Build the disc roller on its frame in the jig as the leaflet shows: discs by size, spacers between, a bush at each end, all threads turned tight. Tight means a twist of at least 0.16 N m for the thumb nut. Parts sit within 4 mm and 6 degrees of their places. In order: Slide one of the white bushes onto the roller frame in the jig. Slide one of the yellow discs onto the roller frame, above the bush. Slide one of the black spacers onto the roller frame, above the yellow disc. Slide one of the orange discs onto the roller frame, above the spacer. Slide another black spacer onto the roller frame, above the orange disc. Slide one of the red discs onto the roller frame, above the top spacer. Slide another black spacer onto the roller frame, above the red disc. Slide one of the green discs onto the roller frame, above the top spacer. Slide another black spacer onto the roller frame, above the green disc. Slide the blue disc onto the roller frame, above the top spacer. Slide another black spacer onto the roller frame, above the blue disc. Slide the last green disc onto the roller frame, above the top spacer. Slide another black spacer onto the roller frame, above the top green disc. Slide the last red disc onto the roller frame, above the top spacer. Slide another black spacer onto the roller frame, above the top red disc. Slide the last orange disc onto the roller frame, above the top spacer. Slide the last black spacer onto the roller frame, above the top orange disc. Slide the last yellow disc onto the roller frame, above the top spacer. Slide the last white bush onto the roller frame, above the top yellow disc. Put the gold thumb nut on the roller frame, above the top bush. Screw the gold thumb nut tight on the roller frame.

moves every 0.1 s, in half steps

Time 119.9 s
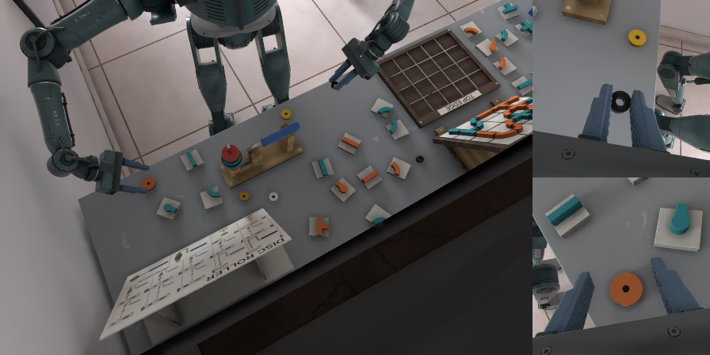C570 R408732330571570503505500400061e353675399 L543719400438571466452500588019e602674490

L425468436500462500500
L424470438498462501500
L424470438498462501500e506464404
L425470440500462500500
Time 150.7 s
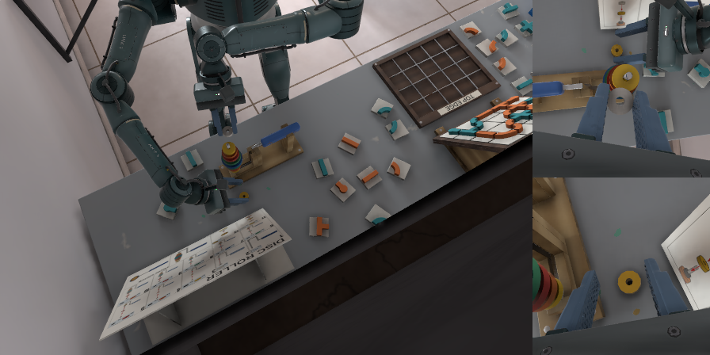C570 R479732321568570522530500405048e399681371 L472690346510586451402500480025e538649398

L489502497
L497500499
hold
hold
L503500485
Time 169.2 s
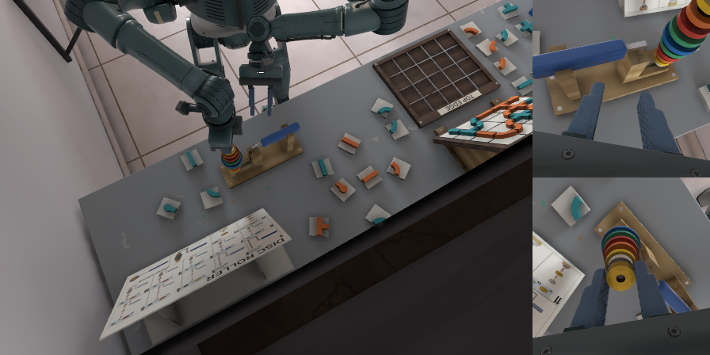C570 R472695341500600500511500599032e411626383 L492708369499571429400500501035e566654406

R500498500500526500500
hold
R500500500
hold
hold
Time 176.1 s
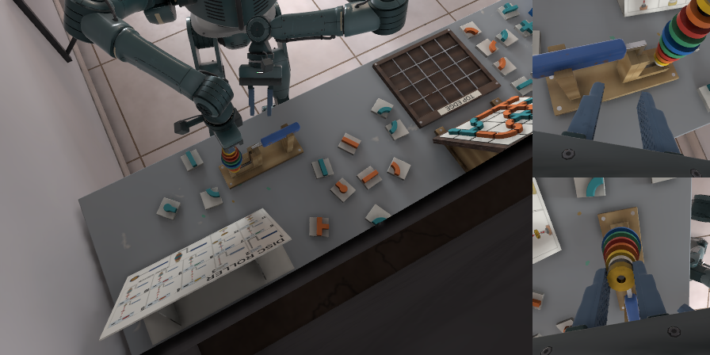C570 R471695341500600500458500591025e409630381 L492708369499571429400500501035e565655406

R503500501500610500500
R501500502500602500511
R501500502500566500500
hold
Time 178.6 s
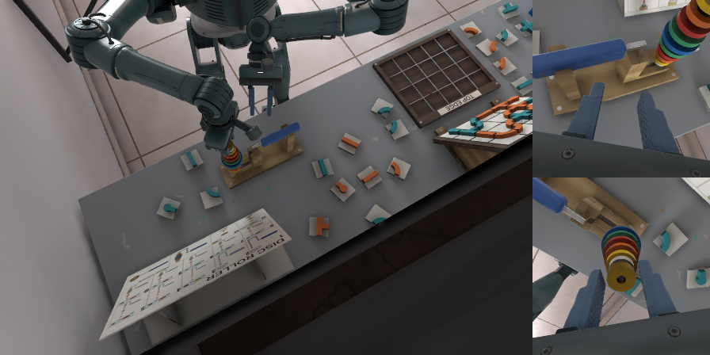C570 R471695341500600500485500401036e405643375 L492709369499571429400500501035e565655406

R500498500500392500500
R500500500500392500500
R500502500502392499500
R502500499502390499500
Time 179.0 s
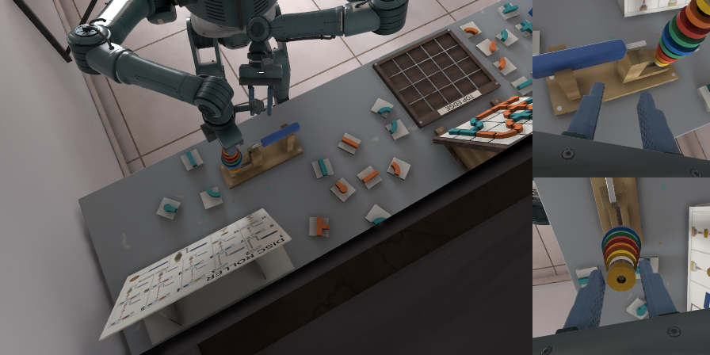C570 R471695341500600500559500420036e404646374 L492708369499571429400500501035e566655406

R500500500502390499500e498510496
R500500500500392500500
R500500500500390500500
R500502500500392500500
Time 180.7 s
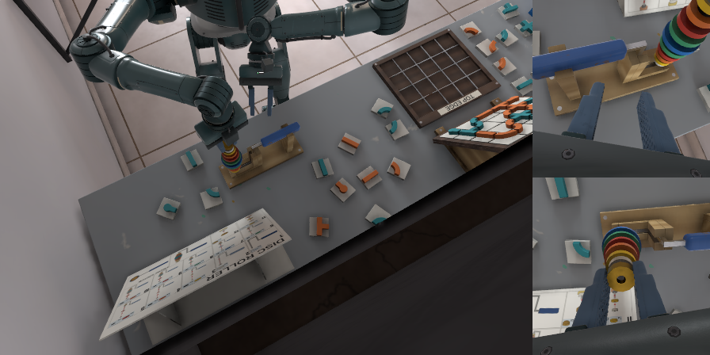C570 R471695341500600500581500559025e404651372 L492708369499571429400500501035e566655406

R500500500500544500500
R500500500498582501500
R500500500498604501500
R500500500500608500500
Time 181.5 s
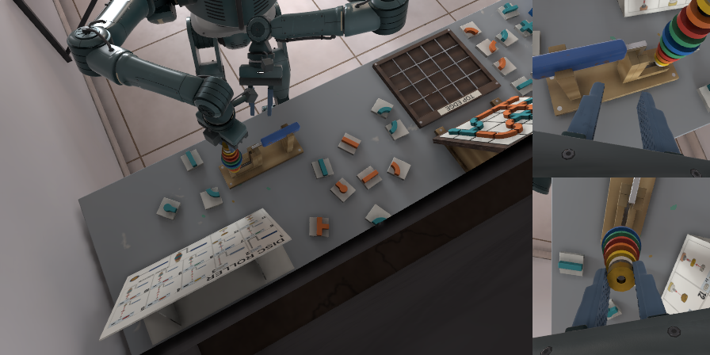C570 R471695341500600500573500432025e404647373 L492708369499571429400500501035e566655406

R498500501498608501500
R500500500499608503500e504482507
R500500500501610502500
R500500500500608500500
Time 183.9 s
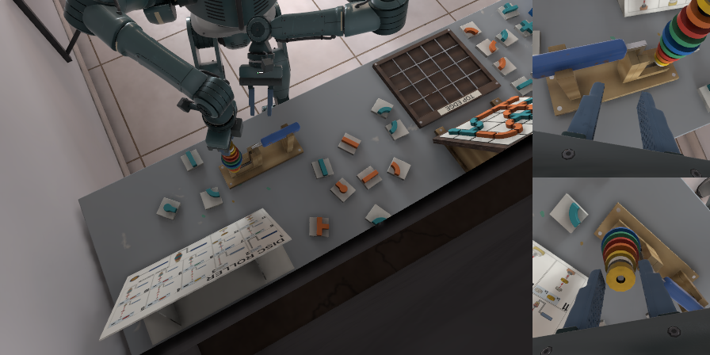C570 R471695341500600500516500599036e411627383 L492708369499571429400500501035e566655406

hold
hold
R500500500500456500500
R500500500500412500500
R500502500500392500500
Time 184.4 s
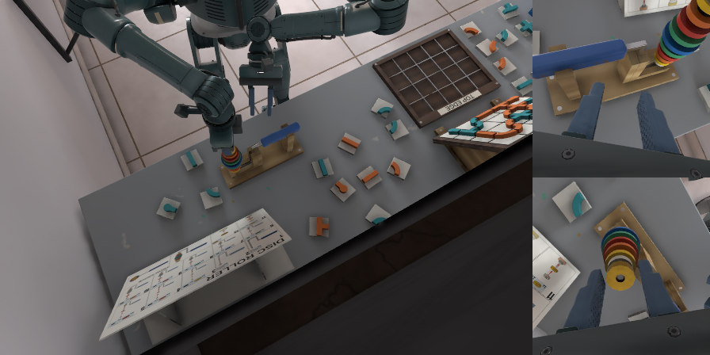C570 R471695341500600500486500599036e410629382 L492708369499571429400500501035e566655406

R500502500502392499500e490518490
R500500500502392499500
R500498500500392500500
R500500500500392500500
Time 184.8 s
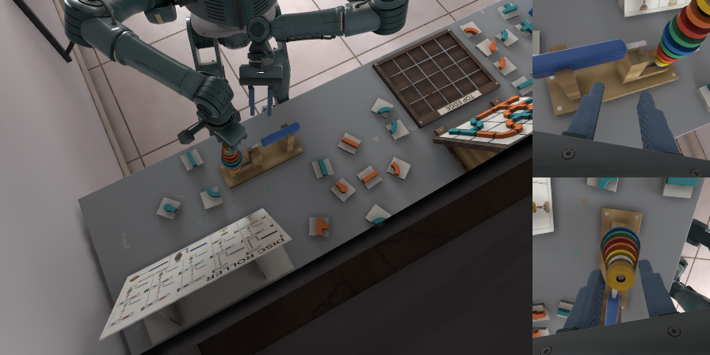C570 R471695341500600500420500560036e407633379 L492708369499571429400500501035e566655406

R500502500502392499500
R500502500502390499500
R500500500500390500500
R500500500500392500500e494514494
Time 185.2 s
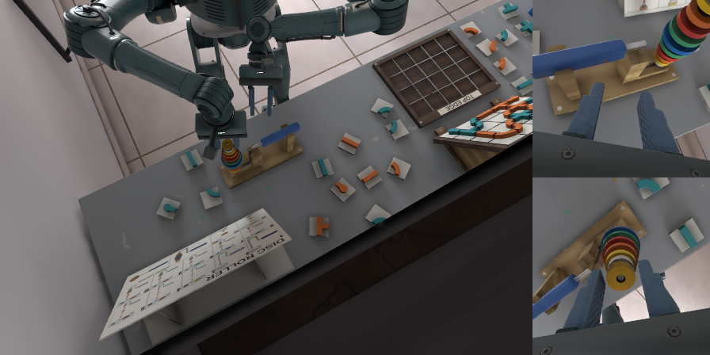C570 R471695341500600500401500485036e406638377 L492708369499571429400500501035e566655406

R500500500502392499500
R500500500502390499500
R500500500502390499500
R500500500500390500500
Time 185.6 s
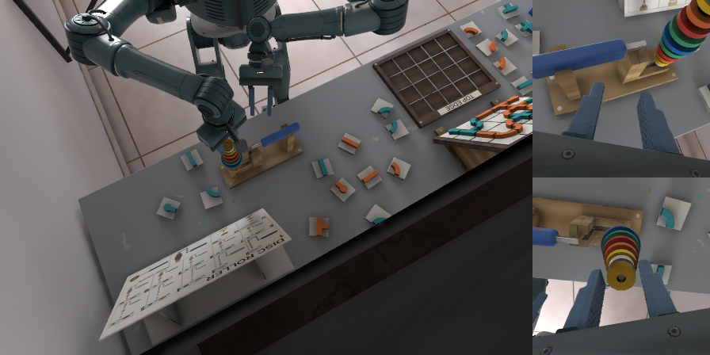C570 R471695341500600500440500420036e405641375 L492708369499571429400500501035e566655406

R500500500500392500500e498512496
R500500500502392499500
R500500500502392499500
R500500500502390499500
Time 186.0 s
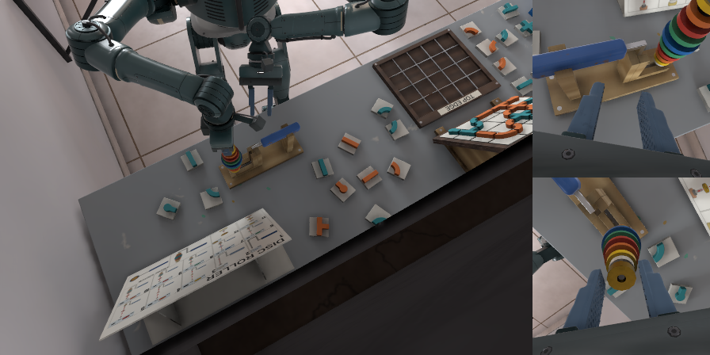C570 R471695341500600500514500401036e404645374 L492708369499571429400500501035e566655406

R500502500500390500500
R500500500500392500500e498508496
R500500500502390499500
R500500500502392499500
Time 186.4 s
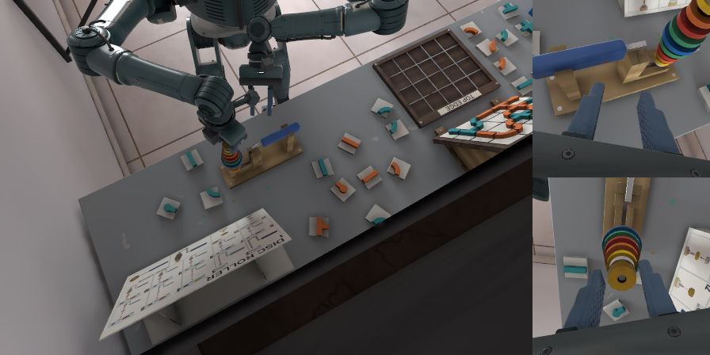C570 R471695341500600500580500440036e404647373 L492708369499571429400500501035e566654406

R500502500502390499500
R500500500500390500500
R500500500500392500500
R500500500500392500500e499508498
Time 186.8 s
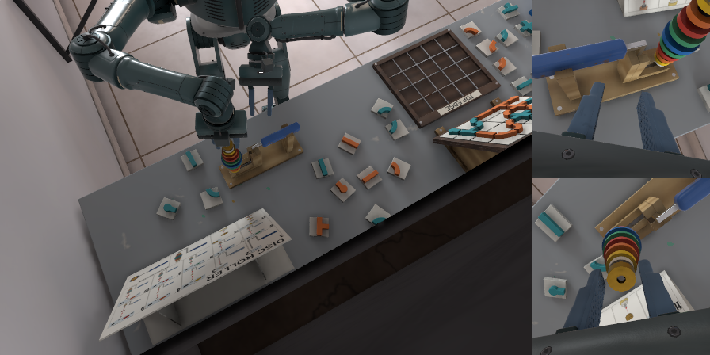C570 R471695341500600500599500514036e404650372 L492708369499571429400500501035e566655406

R500500500500398500500
R500498500500436500500
hold
R500502500500496500500
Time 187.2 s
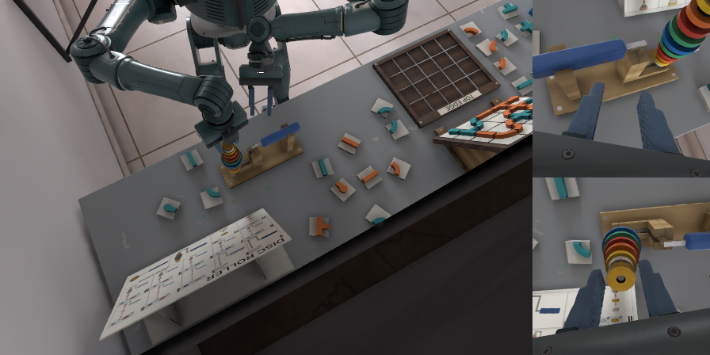C570 R471695341500600499581500559036e404651372 L492708369499571429400500501035e566655406

R500502500
hold
R500500500501500502479
hold
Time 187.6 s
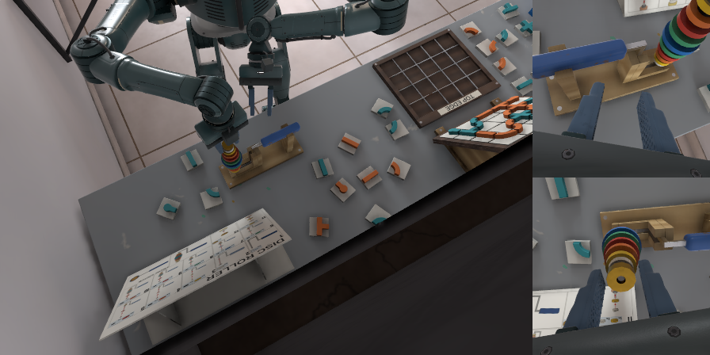C570 R471695341500600500581500559033e404652372 L492708369499571429400500501035e566655406

R500500500500500500500
hold
R500500500500508500500
R500500500500544500500
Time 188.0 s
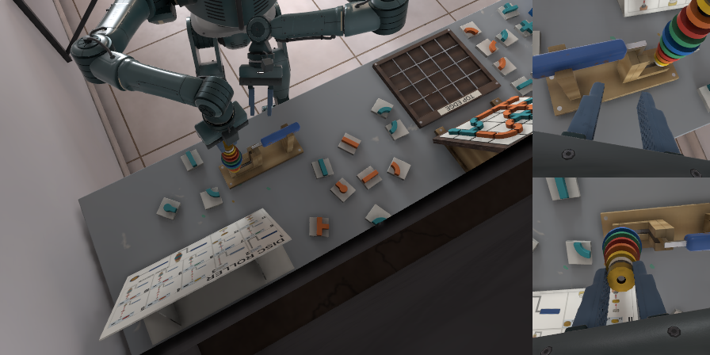C570 R471695341500600500582500558025e404651372 L492708369499571429400500501035e566655406

R500500500500584500500
R500500500499606498500e500482504
R500500500498608501500
R500500500498608501500
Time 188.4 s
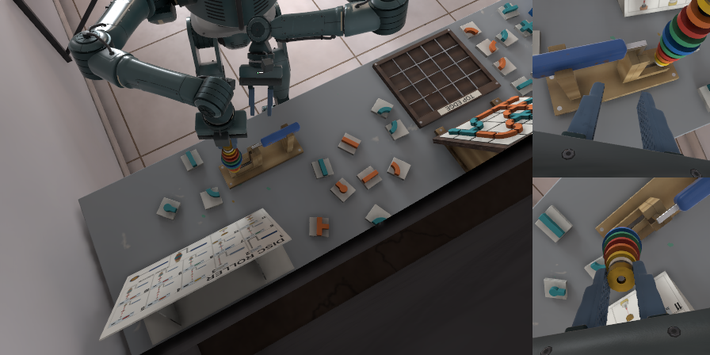C570 R471695341500600500600500494025e404649373 L492708369499571429400500501035e566655406

R500500500498610501500
R499500498498610501500
R499500498498608501500
R499500498498608501500e503482505
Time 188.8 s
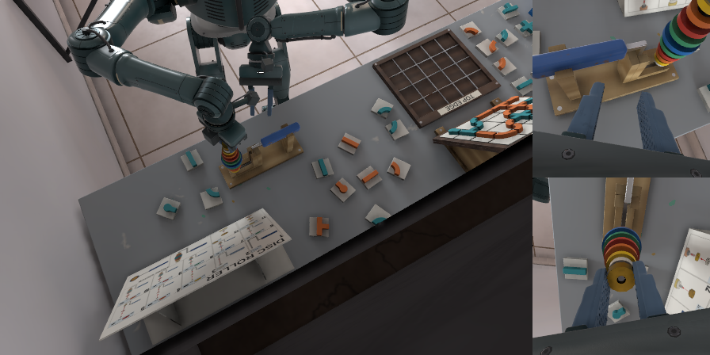C570 R471695341501600500567500425025e404647373 L492708369499571429400500501035e566655406

R500500500499610503500
R498500501499610503500
R498500501499608503500
R498500501499608503500
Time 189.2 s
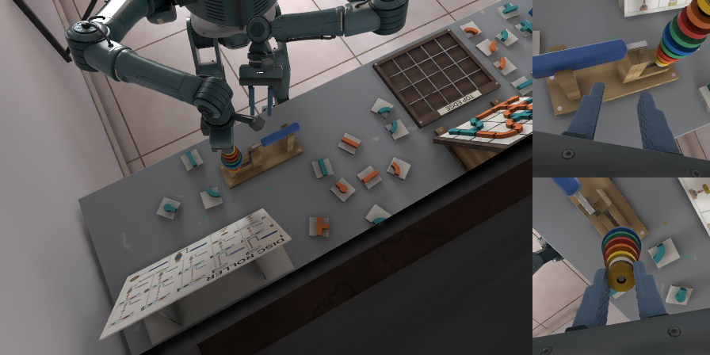C570 R471695341501600500495500400025e404644374 L492708369499571429400500501035e566655406

R500500500499610503500e505480509
R500500500498610501500
R500500500498608501500
R500500500498608501500
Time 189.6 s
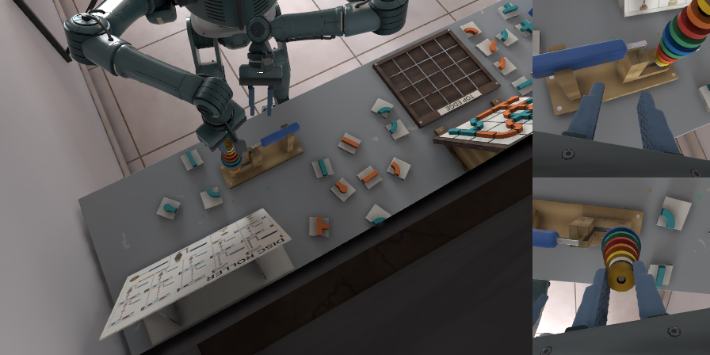C570 R471695341501600500425501434025e405641376 L492708369499571429400500501035e566655406

R500500500499608503500e507478510
R500500500499610503500
R501500502499606503500
R501500502499590503500
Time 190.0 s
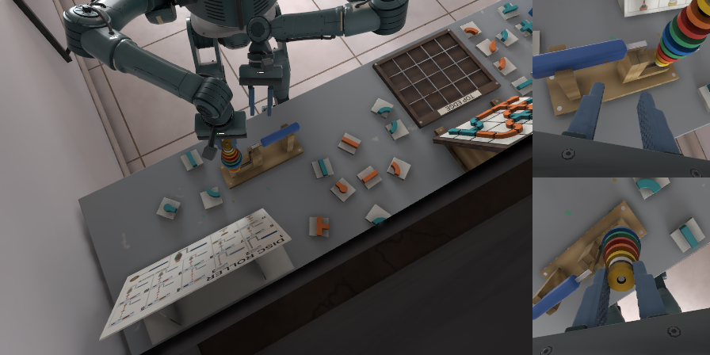C570 R471695341501600500400501505025e406637378 L492708369499571429400500501035e566655406

R501500502499574503500
R501500502499564503500
R501500502499562503500
R501500502501560502500e509482509
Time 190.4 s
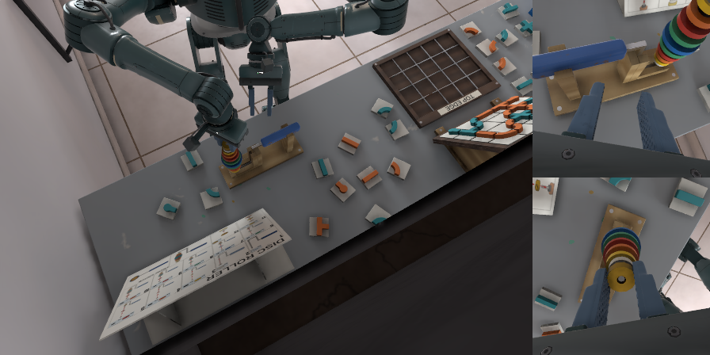C570 R471695341500600500415500553025e407634379 L492708369499571429400500501035e566655406

R501500502500560500500
R501500502500562500500
R501500502500560500500
R500500500500488500500
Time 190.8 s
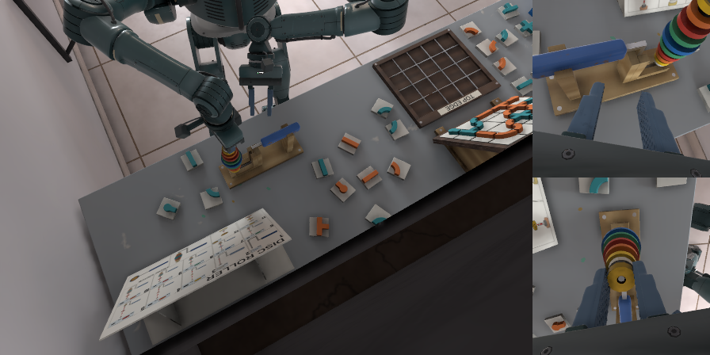C570 R471695341501600500444501583025e408631380 L492708369499571429400500501035e566655406

hold
hold
hold
hold
R500500500501510502500
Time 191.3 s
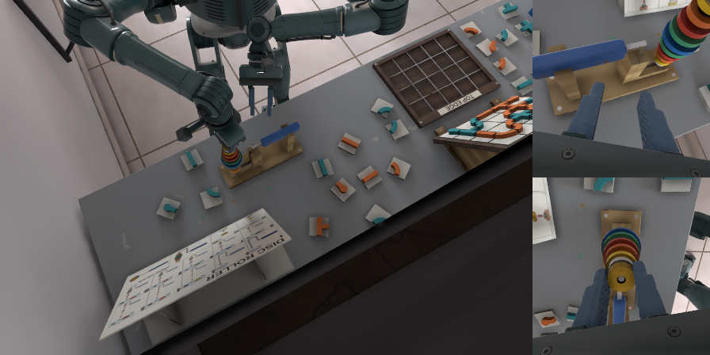C570 R471695341501600499433501574025e407632380 L492708369499571429400500501035e566655406

R500500500503520501500
R500500500503528501500
R500500500500528500500
R500500500500520500500
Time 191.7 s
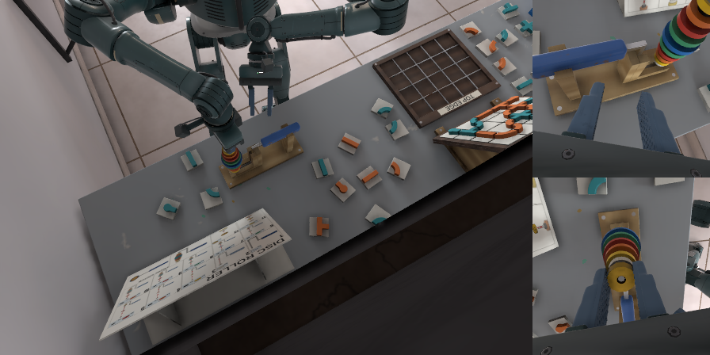C570 R471695341500600500445500584025e408632380 L492708369499571429400500501035e566655406

hold
R500500500
hold
R500500500500502500515
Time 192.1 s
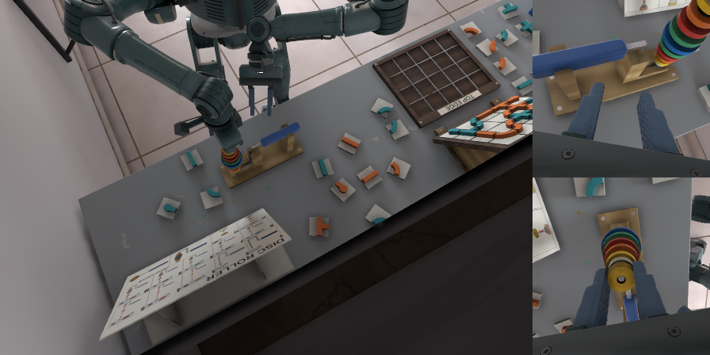C570 R471695341501600500448500585025e408632380 L492708369499571429400500501035e566655406

hold
hold
hold
R500496500501500502510
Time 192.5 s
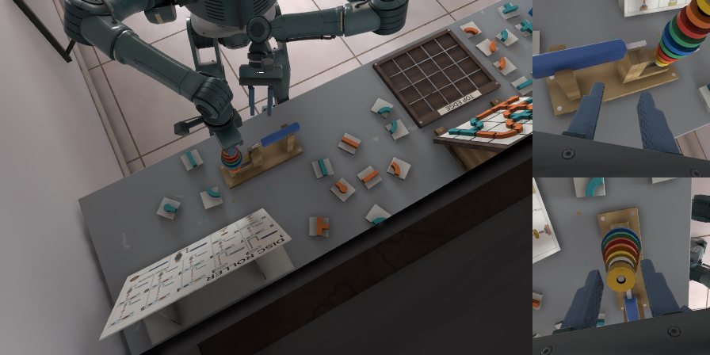C570 R471695341500600500448500586045e408632380 L492708369499571429400500501035e566655406

R498476501
R496454505500500500500
R478438518
R459436533
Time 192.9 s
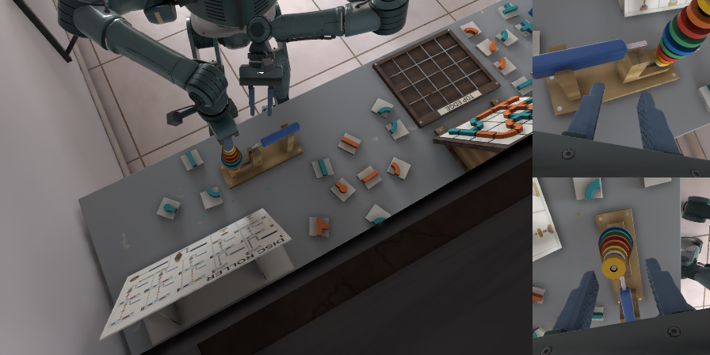C570 R468686343500600500448500586050e406628382 L492708369499571429400500501035e566655406

R441448547
R433464554e426474539
R439478548e436482536
R455486535
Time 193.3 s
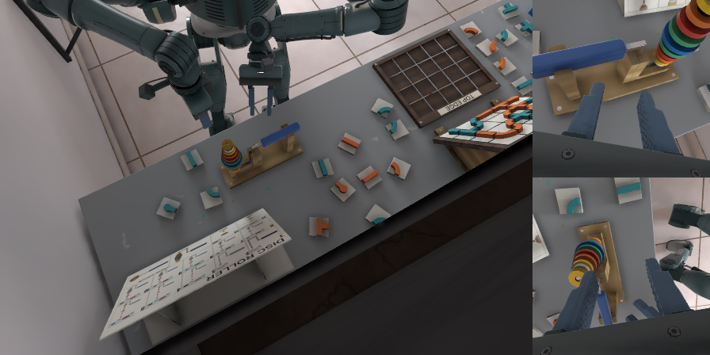C570 R456679354501600500448500586050e392623390 L492708369499571429400500501035e566655406

R475492520
hold
hold
hold
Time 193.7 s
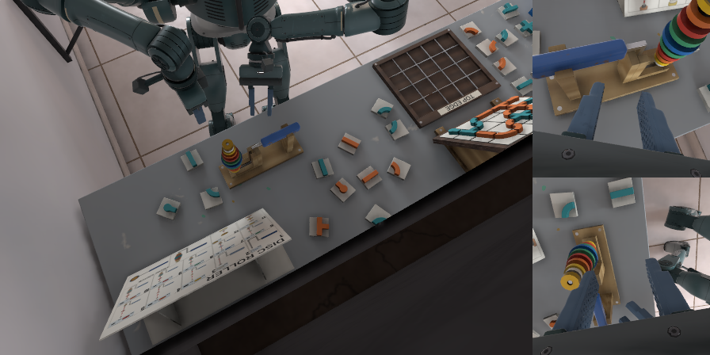C570 R454678355500600500448500586050e389623392 L492708369499571429400500501035e566655406

hold
hold
hold
hold
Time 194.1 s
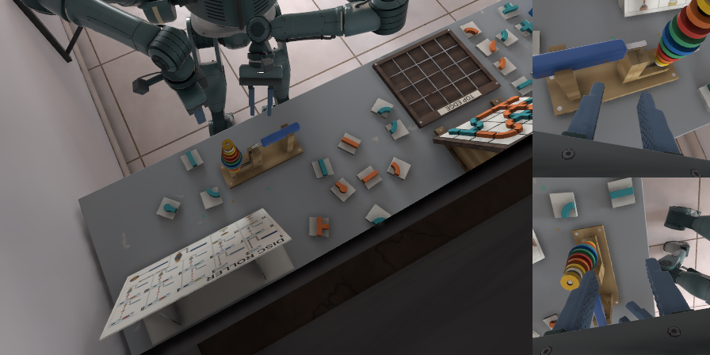C570 R454678355500600500448500586050e389623392 L492708369499571429400500501035e566655406

hold
hold
hold
hold
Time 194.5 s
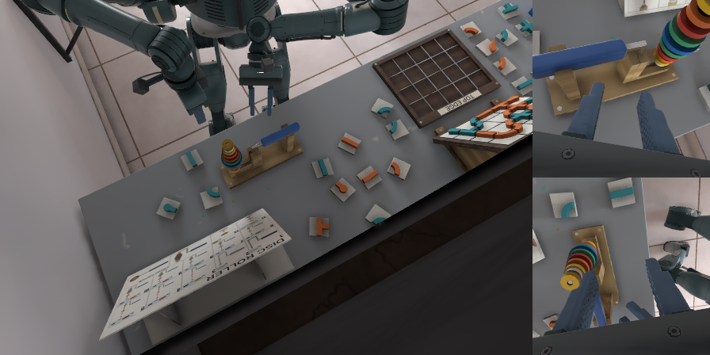C570 R454678355500600500448500586050e389623392 L492708369499571429400500501035e566655406

done
